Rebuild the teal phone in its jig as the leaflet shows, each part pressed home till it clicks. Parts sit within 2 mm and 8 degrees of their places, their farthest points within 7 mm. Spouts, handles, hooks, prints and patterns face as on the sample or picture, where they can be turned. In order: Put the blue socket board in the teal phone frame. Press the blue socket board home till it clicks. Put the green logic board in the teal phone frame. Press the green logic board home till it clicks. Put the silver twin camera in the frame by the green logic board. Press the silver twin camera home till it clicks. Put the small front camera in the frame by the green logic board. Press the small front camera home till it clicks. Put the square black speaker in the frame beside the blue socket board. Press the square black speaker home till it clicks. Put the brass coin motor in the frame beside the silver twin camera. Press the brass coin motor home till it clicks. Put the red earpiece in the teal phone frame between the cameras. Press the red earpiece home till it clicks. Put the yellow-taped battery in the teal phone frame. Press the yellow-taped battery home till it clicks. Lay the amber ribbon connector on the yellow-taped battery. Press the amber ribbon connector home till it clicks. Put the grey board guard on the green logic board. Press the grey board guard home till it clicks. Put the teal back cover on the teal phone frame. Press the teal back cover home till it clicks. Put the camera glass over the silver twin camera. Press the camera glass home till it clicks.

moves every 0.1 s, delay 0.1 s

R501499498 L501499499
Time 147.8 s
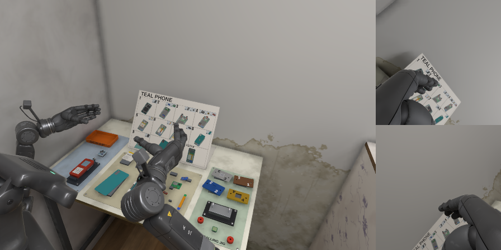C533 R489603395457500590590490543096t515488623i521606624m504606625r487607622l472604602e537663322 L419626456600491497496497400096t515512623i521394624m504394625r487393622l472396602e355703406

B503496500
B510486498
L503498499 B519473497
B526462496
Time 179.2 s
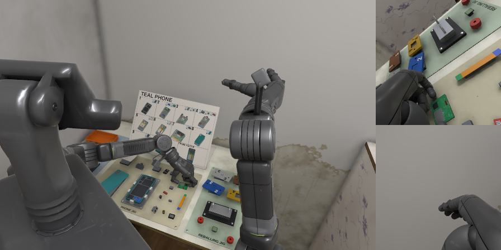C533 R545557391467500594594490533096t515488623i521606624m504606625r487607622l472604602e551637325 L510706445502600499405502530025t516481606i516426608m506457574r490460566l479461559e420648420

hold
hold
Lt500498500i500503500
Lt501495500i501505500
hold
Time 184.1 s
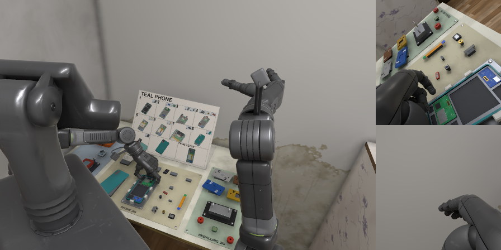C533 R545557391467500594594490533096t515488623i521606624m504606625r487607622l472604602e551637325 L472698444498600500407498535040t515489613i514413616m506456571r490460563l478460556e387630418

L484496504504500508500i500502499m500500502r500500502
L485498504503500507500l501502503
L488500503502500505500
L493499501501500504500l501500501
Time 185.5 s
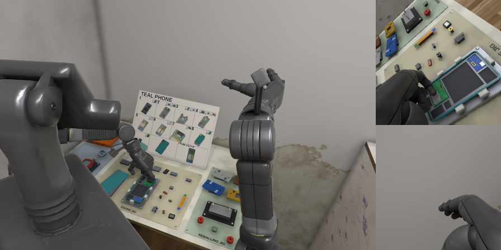C533 R545557391467500594594490533096t515488623i521606624m504606625r487607622l472604602e551637325 L464698447484598506408483535038t515490614i515417615m506456574r490459566l479461559e386626418

L499510499
L498512499
L498514500
L497514500i499495503
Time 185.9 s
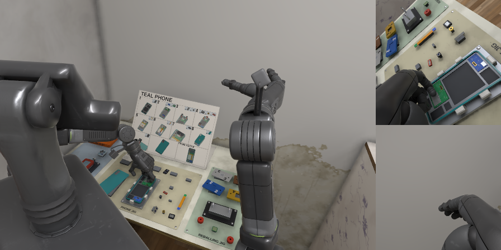C533 R545557391467500594594490533096t515488623i521606624m504606625r487607622l472604602e551637325 L465699446486599506408485535036t515490614i516421612m506456574r490459566l479461559e387628418

L496513500i499493505
Li499492506
Li498490506
Li498489506
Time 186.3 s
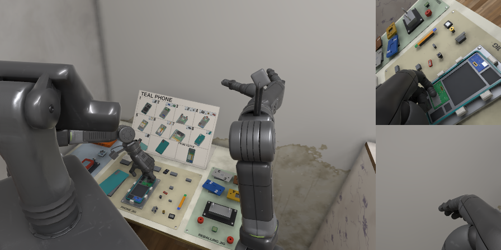C533 R544557391467500594594490533096t515488623i521606624m504606625r487607622l472604602e551637325 L465699446487599506407486535036t515490614i516422612m506456574r490459566l479461559e387628418

Li498488506
Li498487506
L496513500i498486506
L496512500
L496508499501499504500t501494493i500500496
L496503499501498504500t502488493i501507495
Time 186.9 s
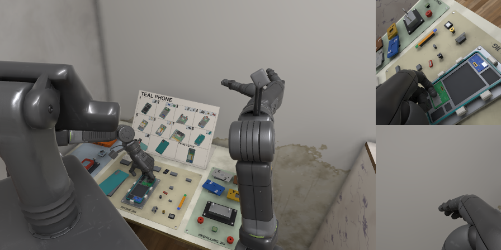C533 R544557390467500594594490533096t515488623i521606624m504606625r487607622l472604602e551637326 L465699446487599506407486535036t515489614i516421614m506456574r490459566l479461559e386627418

L499498496503492502500t501488494i501509494
L504489490507482499500t501490497i501510497
L508487481510475497500t500498499i501506499
L511490475511473496500
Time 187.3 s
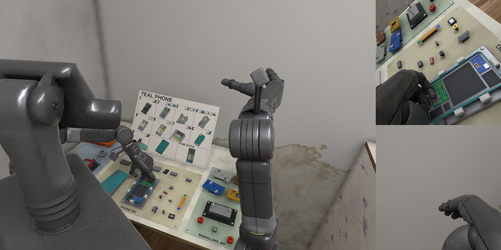C533 R545558392467501594594490533096t515488623i521606624m504606625r487607622l472604602e551637326 L465698446485599508404484523020t517477607i517429608m506456574r490459566l479461559e383623418

L513495472510474496500t500501500
L514498473510473497500i500501500e496514493
L515499474511472498500t501497500e501537488
L515499475512471499500t500499500i500502499e508556483
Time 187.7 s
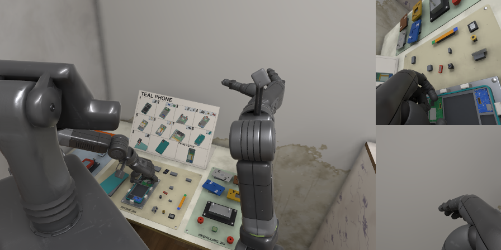C533 R545557391467500594594490533096t515488623i521606624m504606625r487607622l472604602e551637325 L470696434485597517402488481017t517477606i517432608m506456574r490459566l479461559e380624415

L515498475512471501500i500500499
L515499474512471502500t500499500i500501500
L516499474512471503500t500496499i500504499m500500498r500500499l500500499
L517500474511470505500t500493498i501507498m500500497r500500497l500500497
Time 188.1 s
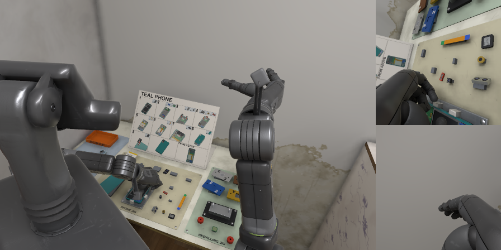C533 R544557391467500594594490533096t515488623i521606624m504606625r487607622l472604602e551637326 L474696426477594524415493448016t517475606i517433607m506456574r490459566l479461559e386643409

L517501474510471506500t500499500i500499500m499500500r500500501l500501500
L515501477508475506500m500500502r500500501l500500501
L513501480507479506500m500500502
L511502484506482506500e543534457
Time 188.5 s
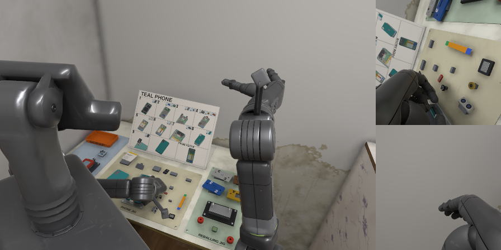C533 R545557391467500594594490533096t515488623i521606624m504606625r487607622l472604602e551637326 L480696416463590525441498419011t517472606i518435607m506457573r490460566l478461559e407666398

L508506488505483506500e537536439
L504509490504485505500e529529440
L501507495503491504500e516514463
L501504498e506506481
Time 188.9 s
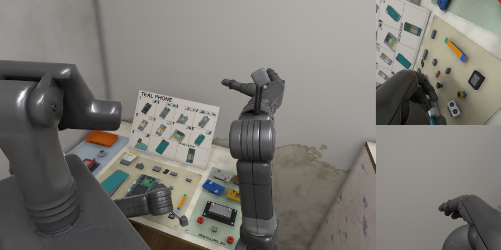C533 R545557391467500594594490533096t515488623i521606624m504606625r487607622l472604602e551637326 L483698410451585520463500407013t517473606i517433607m506457574r490460566l478461559e423679376

hold
hold
hold
hold
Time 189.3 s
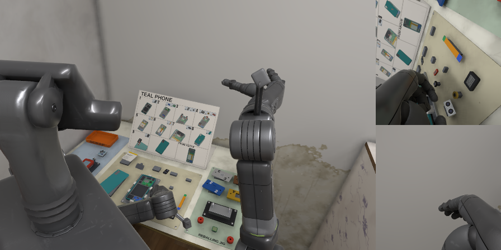C533 R545557391467500594594490533096t515488623i521606624m504606625r487607622l472604602e551637326 L483699411449584520464501407013t517473606i517433607m506457574r490460566l478461559e423680374

L501501499e500501496
L502504499e501502491
L502507498e501503488
L502508498e500503488
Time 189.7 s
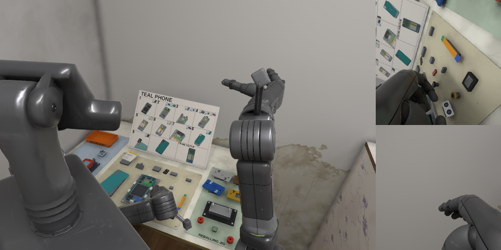C533 R545557391467500594594490533096t515488623i521606624m504606625r487607622l472604602e551637326 L483701410449584520464501407013t517473606i517433607m506457574r490460566l478461559e423680371

L500507499e498502492
L498506500
L498504500
L499502500
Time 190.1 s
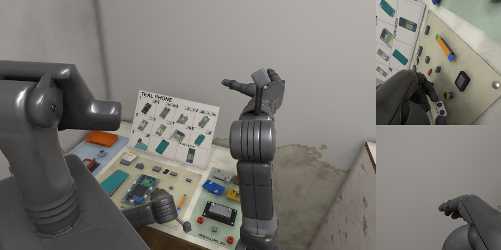C533 R545557391467500594594490533096t515488623i521606624m504606625r487607622l472604602e551637326 L483704410449584520464501407013t517473606i517433607m506457574r490460566l478461559e423681369

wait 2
L500499500t500498500i500502500
Lt500495500i500504500
Li500504500
Lt500501500i500501500
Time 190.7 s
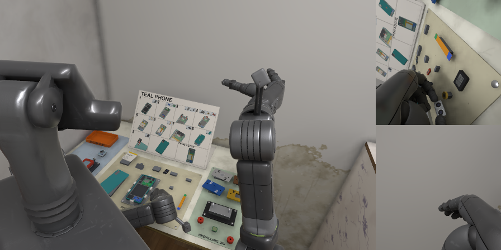C533 R545557391467500594594490533096t515488623i521606624m504606625r487607622l472604602e551637326 L483704411449584520464501407012t517472606i517434607m506457574r490460566l478461559e422681369

Lt501498499i501503499m500500499r500500499l501500499
Lt501497498i501504498m500500497r500500497l501500497
Lt501496498
Lt500495498m500500497r500500497
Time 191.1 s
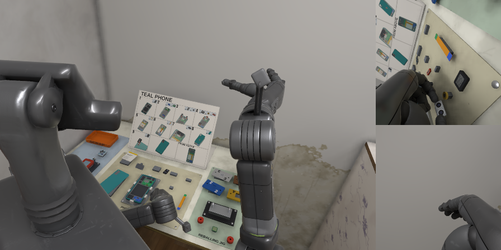C533 R545557391467500594594490533096t515488623i521606624m504606625r487607622l472604602e551637326 L483704411449584520464501407012t517472606i518435608m506456572r490460564l479461558e422681369

Lm500500497r500500497l500500498
Lm500500497l500500498
Lm500500497r500500497l500500498
Lm500500497l500499498
hold
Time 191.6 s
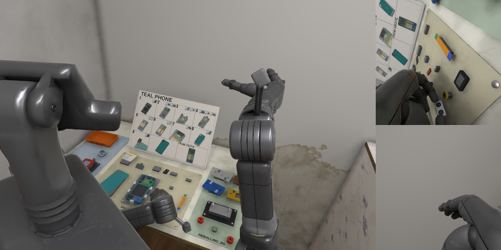C533 R545557391467500594594490533096t515488623i521606624m504606625r487607622l472604602e551637326 L483704411449584520464501407011t517472606i518434608m506456567r491460559l479460554e422681369

Lm500499497r499499498l500499498
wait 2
L500496500r500498499
L500492501500500499500
L498484505499500496500e498501496
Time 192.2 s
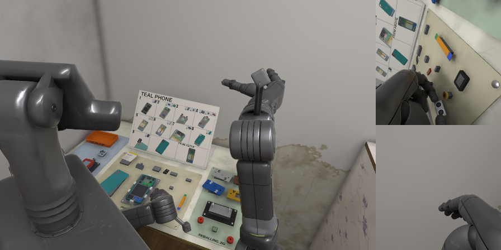C533 R545557391467500594594490533096t515488623i521606624m504606625r487607622l472604602e551637326 L483703411449584520464501407012t517472606i518434608m506455564r490458557l478459552e423681369

L493480513498500492500e494501492
L485484527496500487500
L479491541496500483500
L475495549496500481500
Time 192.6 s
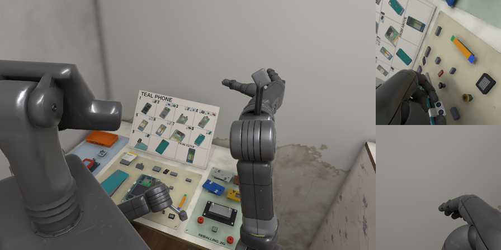C533 R545557391467500594594490533096t515488623i521606624m504606625r487607622l472604602e551637326 L480697418461591516464501407012t517472606i518434608m506455564r490457557l478459552e417680369

L474497552496501481500
L474498551495501480500
L475499549495500481500
L479500541496500483500
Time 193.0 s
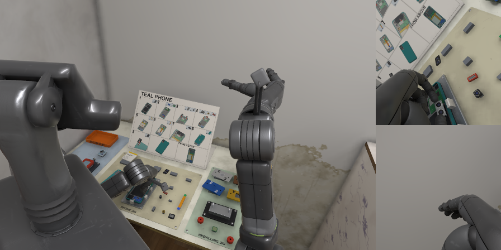C533 R544557391467500594594490533096t515488623i521606624m504606625r487607622l472604602e551637326 L470697438486599510464504407012t517472606i518434608m506455564r490457557l478459552e404676373

L484502532498500487500
L491505517499500492500
L496505507
L500503500500500499500
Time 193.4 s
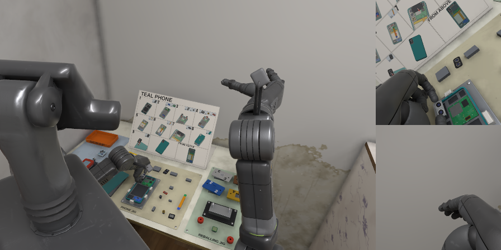C533 R544557391467500594594490533096t515488623i521606624m504606625r487607622l472604602e551637325 L465699450502600506465506406012t517472606i518434608m506455564r490457557l478459552e399674374

hold
hold
L500500499
hold
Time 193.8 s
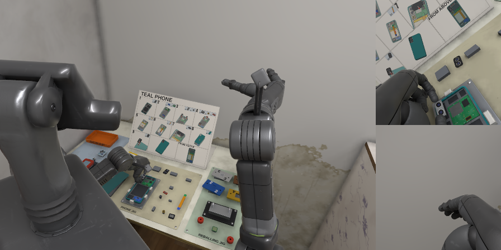C533 R545557391467500594594490533096t515488623i521606624m504606625r487607622l472604602e551637325 L465699450502600506465507406012t517472606i518434608m506455564r490457557l478459552e399674373

L500500499500500498500
L500499499499500495500
L499500499497500490500
L499501500495501486500
